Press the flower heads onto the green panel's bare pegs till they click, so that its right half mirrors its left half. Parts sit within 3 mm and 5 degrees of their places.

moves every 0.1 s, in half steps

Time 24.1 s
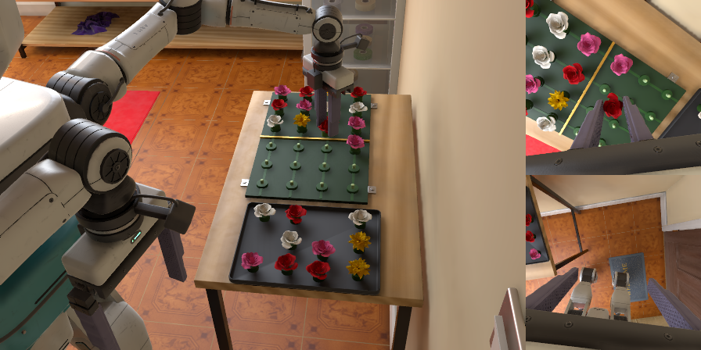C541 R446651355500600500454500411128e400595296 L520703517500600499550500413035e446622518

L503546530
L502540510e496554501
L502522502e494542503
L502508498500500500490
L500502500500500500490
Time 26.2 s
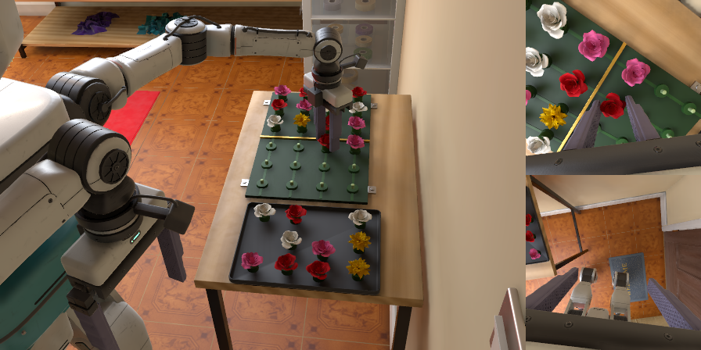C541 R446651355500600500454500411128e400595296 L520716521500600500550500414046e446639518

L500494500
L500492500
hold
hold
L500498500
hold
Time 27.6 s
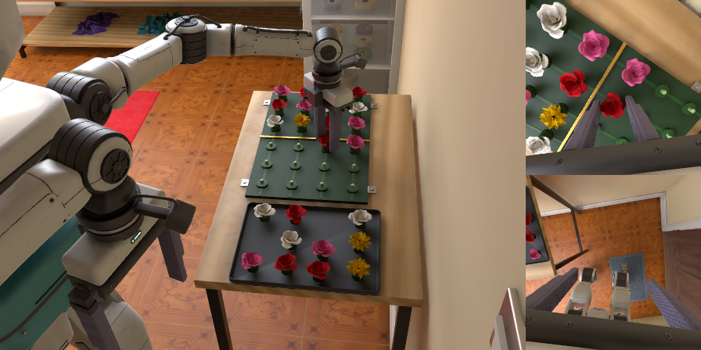C541 R446651355500600500454500411128e400595296 L520716521500600500550500414046e445639518

hold
hold
L500494500
L498474500
L500452498e501434506
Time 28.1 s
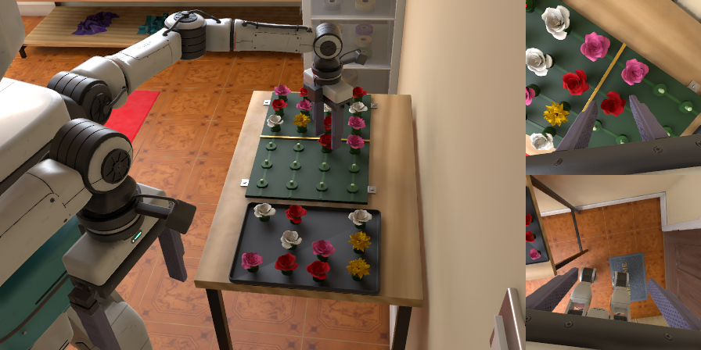C541 R446651355500600500454500411128e400595296 L520712521500600500550500414060e445636519

L501434486e506410497
L503428469
L504452440
L507482415e514478489
L509498405
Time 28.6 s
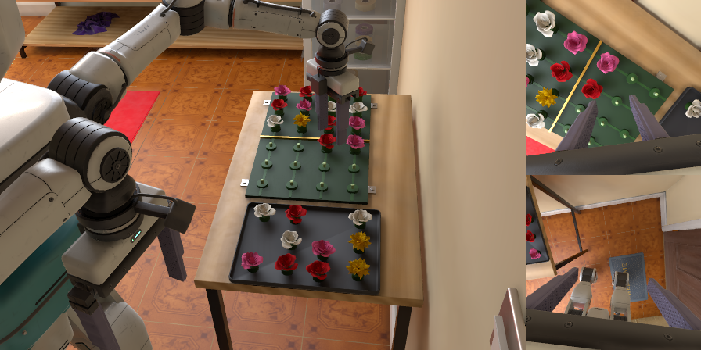C541 R446651355500600500454500411128e400595296 L521700506500600500550500414060e447621517

L511500401
L510502399
L511502401
L511502401
L511502401
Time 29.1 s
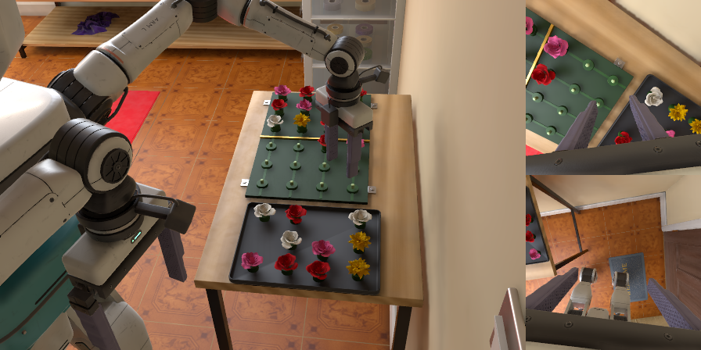C541 R446651355500600500454500411128e400595296 L524701478500600501550501414060e458609506

L511502401
L511502403
L511500403
L509502403
L509508405
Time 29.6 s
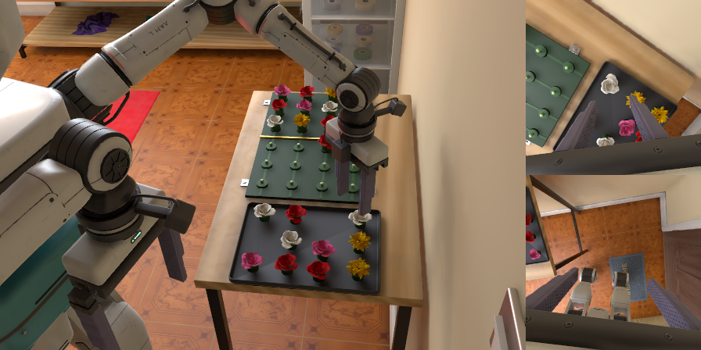C541 R446651355500600500454500411128e400595296 L526702453500600500550500414060e469603489

L509514417
L508522444
L503526469
L502516487
L502504498
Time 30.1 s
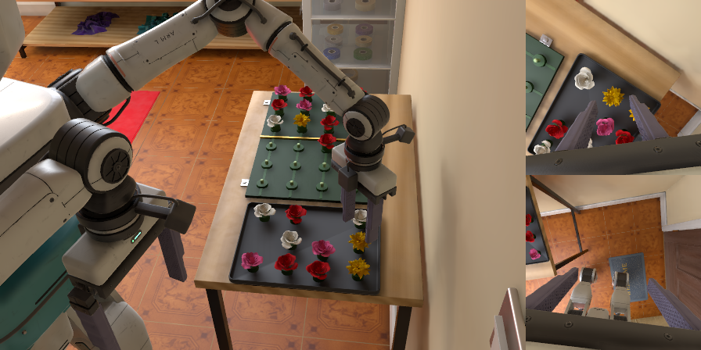C541 R446651355500600500454500411128e400595296 L528707439500600500550500414060e474604478

hold
hold
L500514500
L500530500
L502538502
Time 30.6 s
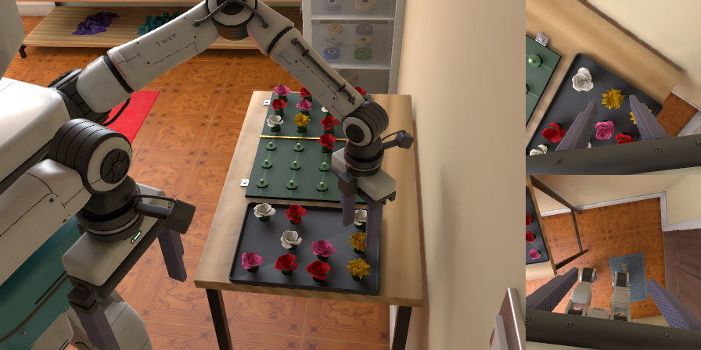C541 R446651355500600500454500411128e400595296 L528711439500600500550500414060e475606478

L500540502
L500536500
L502530500
L502518500
hold
